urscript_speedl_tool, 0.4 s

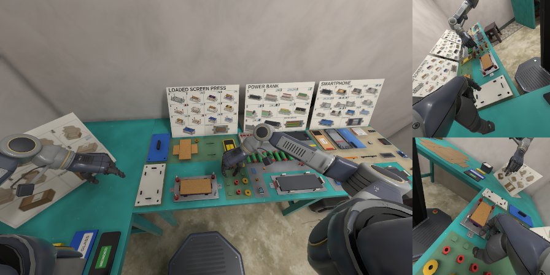R 109 573 282, 1 99 -17, -99 -1 -14, 16, tips 15 25 125, 15 69 126, 6 43 74, -9 40 66, -21 39 60. L -367 496 223, 1 100 0, -97 1 -26, 54, tips 15 0 124, 15 -94 125, 6 -44 74, -10 -40 66, -21 -40 59. Base. Camera 666, 0 76 65, 100 0 0

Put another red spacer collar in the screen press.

speedl(in_tool([0.018, -0.074, 0.065, 0.09, 0.00, -0.50]), a=5) # right
rq_move(213) # right
set_thumb([0.000, 0.000, 0.000]) # right
set_index([0.000, 0.000, 0.000]) # right
set_middle([0.000, 0.000, 0.000]) # right
set_ring([0.000, 0.000, 0.000]) # right
set_little([0.000, 0.000, 0.000]) # right
speedl(in_tool([0.000, 0.000, 0.000, 0.00, 0.00, 0.00]), a=5) # left
rq_move(111) # left
set_thumb([0.000, 0.000, 0.000]) # left
set_index([0.000, 0.000, 0.000]) # left
set_middle([0.000, 0.000, 0.000]) # left
set_ring([0.000, 0.000, 0.000]) # left
set_little([0.000, 0.000, 0.000]) # left
set_base([0.000, 0.000, 0.000])
